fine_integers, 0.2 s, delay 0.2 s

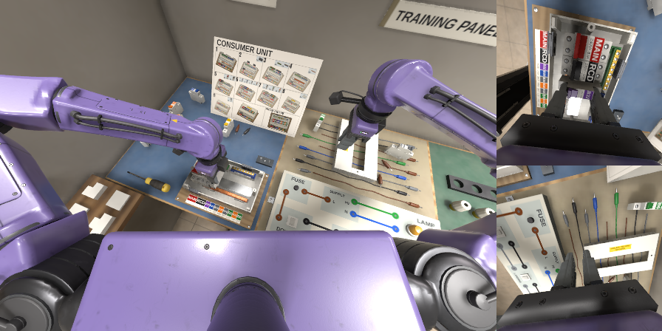R 402 -298 190, 0 -1 -100, 93 -36 0, 18. L 336 104 103, 0 0 -100, 93 -36 0, 44. Base. Head 0 64. Camera 113 0 621, 44 0 -90, -1 -100 0
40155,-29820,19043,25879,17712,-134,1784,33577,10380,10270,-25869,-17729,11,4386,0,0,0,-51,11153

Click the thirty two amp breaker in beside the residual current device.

40127,-29861,19040,25882,17712,-131,1784,33606,10582,9905,-25852,-17767,-25,3386,2,0,0,-45,11145
